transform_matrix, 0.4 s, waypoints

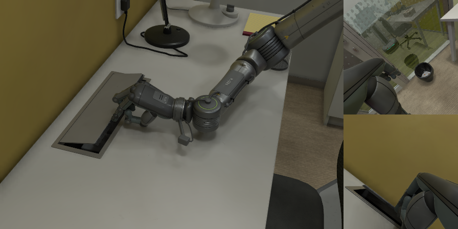R 504 -830 36, 17 -77 -61, 20 -58 79, 0, tips 25 52 95, 21 51 146, 7 52 89, -12 48 79, -26 46 71. L 728 267 203, 0 0 -100, -100 0 0, 114, tips 18 13 147, 25 -124 148, 5 -125 149, -15 -125 145, -33 -123 122. Camera 1297 -307 744, -73 -33 -59, -45 89 5
right matrix: 0.964 0.204 0.171 0.504 0.260 -0.579 -0.773 -0.830 -0.059 0.789 -0.611 0.036; gripper: 0.000; thumb: 0.025 0.052 0.095; index: 0.021 0.051 0.146; middle: 0.007 0.052 0.089; ring: -0.012 0.048 0.079; little: -0.026 0.046 0.071
left matrix: 0.000 -1.000 -0.001 0.728 -1.000 0.000 0.000 0.267 0.000 0.001 -1.000 0.203; gripper: 0.114; thumb: 0.018 0.013 0.147; index: 0.025 -0.124 0.148; middle: 0.005 -0.125 0.149; ring: -0.015 -0.125 0.145; little: -0.033 -0.123 0.122

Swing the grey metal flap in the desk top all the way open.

right matrix: 0.965 0.204 0.164 0.504 0.253 -0.574 -0.778 -0.835 -0.065 0.793 -0.606 0.035; thumb: 0.026 0.053 0.096; index: 0.016 0.078 0.152
left matrix: 0.000 -1.000 -0.001 0.728 -1.000 0.000 0.001 0.266 -0.001 0.001 -1.000 0.203
